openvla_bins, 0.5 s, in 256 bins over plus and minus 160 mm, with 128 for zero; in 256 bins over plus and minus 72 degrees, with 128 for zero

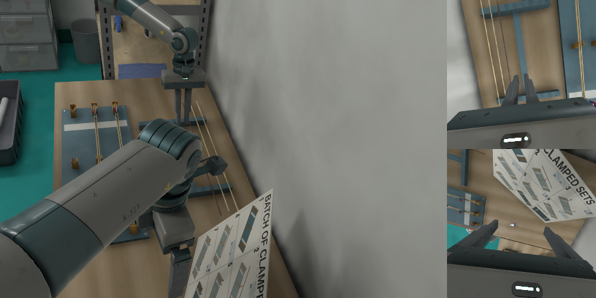R -107 187 678, -14 71 69, 41 67 -62, 128. L -135 -95 1264, -8 85 51, -95 9 -30, 15. Base. Camera 917, 14 -71 -69

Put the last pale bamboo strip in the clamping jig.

128 128 128 128 128 128 255 166 157 148 143 127 132 30 128 128 128
